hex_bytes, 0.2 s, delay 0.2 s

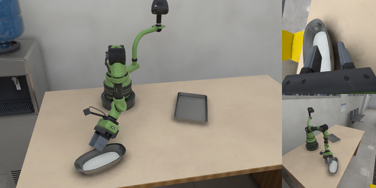R -165 657 713, -46 61 -65, -50 42 76, 40. Camera 706, 1 51 86, 100 -1 0

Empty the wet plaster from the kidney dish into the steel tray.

800800800800800800944
